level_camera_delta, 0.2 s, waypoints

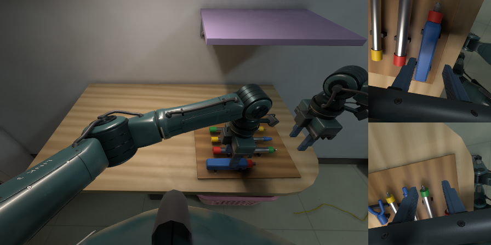R 354 413 325, 0 100 1, 2 1 -100, 42. L 142 437 284, -2 100 0, 2 0 -100, 47. Base. Head -3 46. Camera 527, 0 72 70, 100 0 0

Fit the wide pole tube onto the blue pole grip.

R500500500 L500521504499500500500 B500500500
